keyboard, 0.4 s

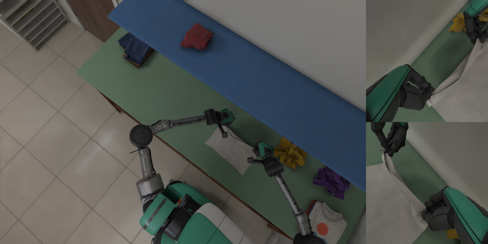R 388 1147 160, -10 99 2, 23 0 97, 0, tips 19 48 121, 21 60 127, 5 48 125, -12 47 122, -27 49 109. L 235 1131 305, 6 99 -10, -88 1 -47, 0, tips 15 -48 120, 23 -53 126, 5 -53 125, -13 -47 122, -28 -49 109. Base. Camera 1219, 0 96 27, 100 0 0

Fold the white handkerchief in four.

R> a17 f4 s21 q6 l2 thumb 0 2 -1 L> a19 f5 s28 i2 e5 j1
